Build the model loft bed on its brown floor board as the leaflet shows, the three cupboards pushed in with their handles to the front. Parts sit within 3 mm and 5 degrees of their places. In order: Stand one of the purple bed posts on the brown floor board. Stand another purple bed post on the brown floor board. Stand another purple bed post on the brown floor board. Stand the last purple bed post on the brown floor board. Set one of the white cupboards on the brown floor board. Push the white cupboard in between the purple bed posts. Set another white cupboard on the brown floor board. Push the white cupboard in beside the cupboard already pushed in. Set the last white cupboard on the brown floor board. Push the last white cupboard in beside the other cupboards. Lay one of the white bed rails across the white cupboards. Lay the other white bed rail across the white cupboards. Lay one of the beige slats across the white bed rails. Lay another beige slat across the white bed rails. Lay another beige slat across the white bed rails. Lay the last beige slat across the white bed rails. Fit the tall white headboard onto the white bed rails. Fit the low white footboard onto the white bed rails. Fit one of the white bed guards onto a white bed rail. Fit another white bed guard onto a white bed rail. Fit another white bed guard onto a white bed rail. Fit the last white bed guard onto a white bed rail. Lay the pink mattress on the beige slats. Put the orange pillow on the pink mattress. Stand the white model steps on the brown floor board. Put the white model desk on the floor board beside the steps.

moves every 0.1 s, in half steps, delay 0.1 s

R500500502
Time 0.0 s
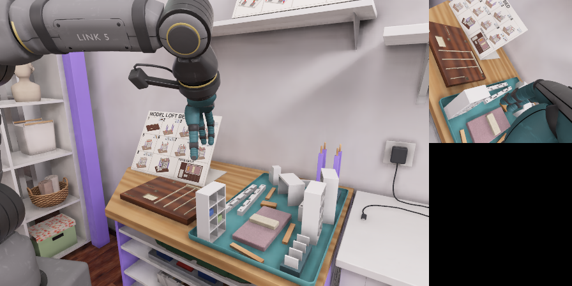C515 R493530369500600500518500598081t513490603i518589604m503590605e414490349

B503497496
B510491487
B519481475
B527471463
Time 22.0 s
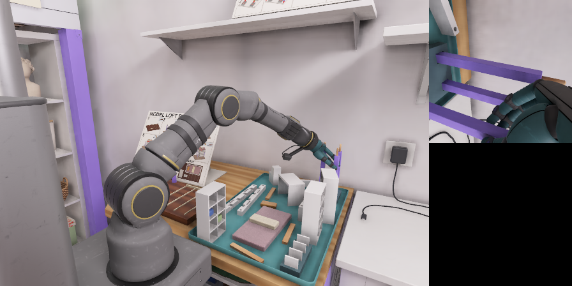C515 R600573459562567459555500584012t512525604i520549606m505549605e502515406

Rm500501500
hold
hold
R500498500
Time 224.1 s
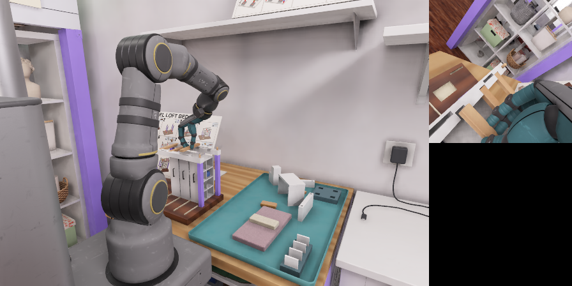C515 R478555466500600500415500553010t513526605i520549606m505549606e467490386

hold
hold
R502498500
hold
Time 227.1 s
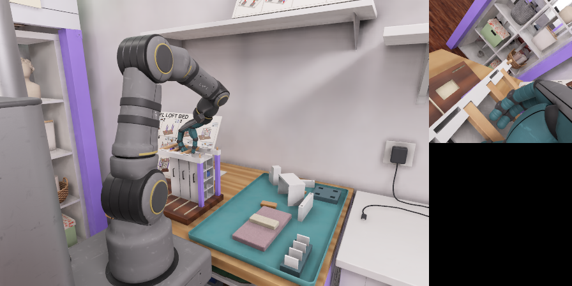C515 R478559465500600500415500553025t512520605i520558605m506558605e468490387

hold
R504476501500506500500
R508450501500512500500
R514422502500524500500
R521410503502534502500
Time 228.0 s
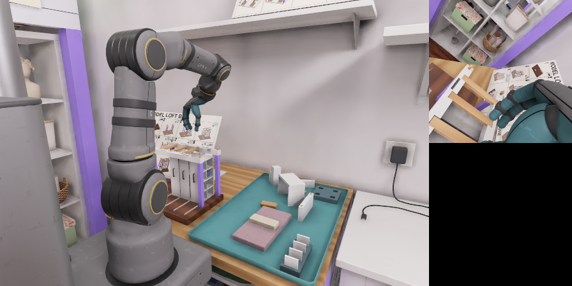C515 R483536466499600502436498577025t512521604i520558605m506558605e465489379

R539440504502548502500
R541454505502548502500
R545466505504548501500
R548474506504546501500
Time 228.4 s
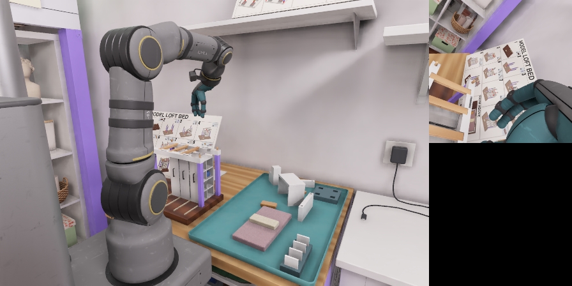C515 R490527467499600504460496592025t512521604i520558605m506558605e464488376

R552482506504546501500
R554490507502546500500
R554496507502548500500
R554498507502548500500
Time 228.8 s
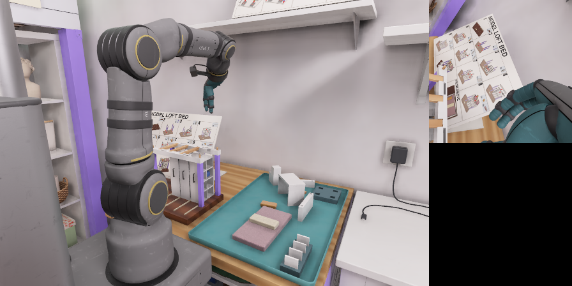C515 R499525468499600505487495599025t512521604i520558605m506558605e464488375

R556498507504548499500
R556500507504546499500
R556500507504546499500
R554500507504546499500
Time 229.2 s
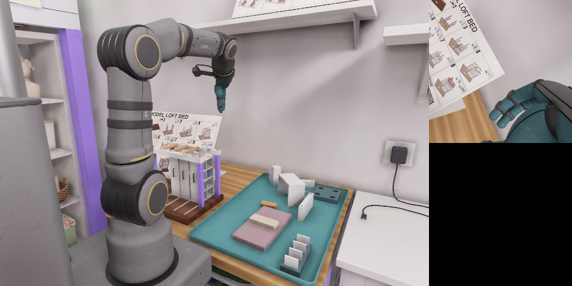C515 R508525470501600507515493599025t512521604i520558605m506558605e464488375

R554500507504548497500
R554500507504548497500
R556500507502548498500
R556500507502546498500
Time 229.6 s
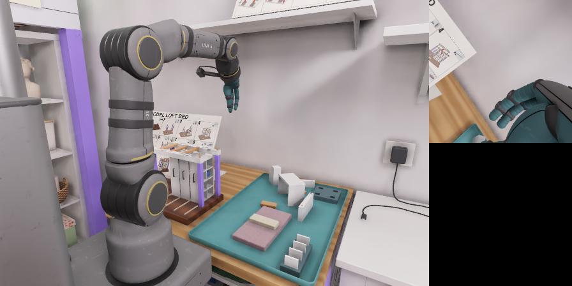C515 R517525471504600508542491590025t512521604i520558605m506558605e465488377

R556504507502546498500
R556508509504546497500
R560516508504548497500
R562526508504548497500
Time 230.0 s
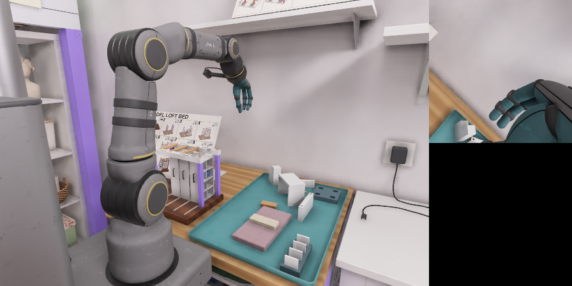C515 R526526472507599508562490578025t512521604i520558605m506558605e466489380

R566540509502548498500
R568552509502546498500
R573570511501546496500
R577584510501546496500
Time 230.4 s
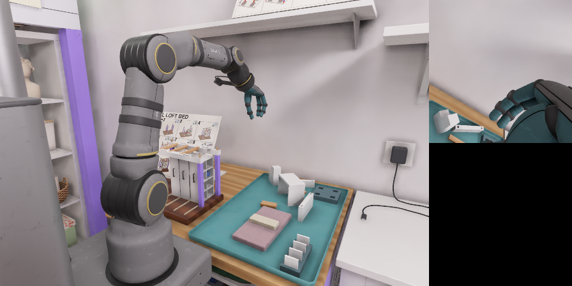C515 R538535474510599507583488555025t512521604i520558605m506558605e470491389

R577596512501546496500
R577604512501544496500
R577608512501542496500
R577610512501542496500
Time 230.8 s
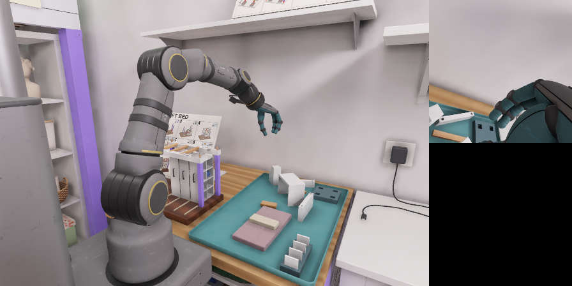C515 R551552476514599504594486531025t512521604i520558605m506558605e475497401

R577610512502542498500
R577610510502542498500
R579610510501540496500
R577610510501540496500
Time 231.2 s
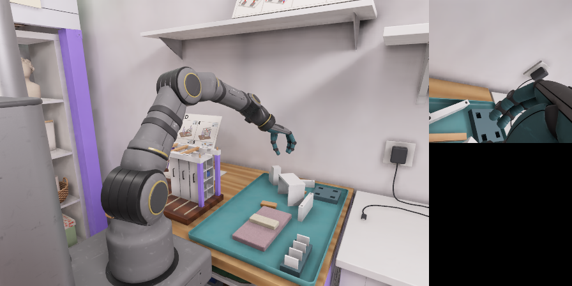C515 R563568477515599501598485510025t512521604i520558605m506558605e480505412

R575610510501540496500
R568608509502536498500
R552596506502528498500
R533580503502516498500
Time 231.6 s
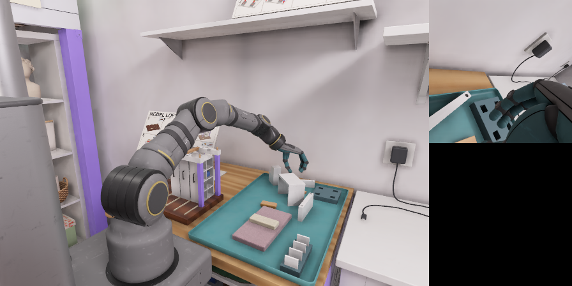C515 R575586479517599498598483488025t512521604i520558605m506558605e489524423

R514550502502508498500
hold
R502506500
hold
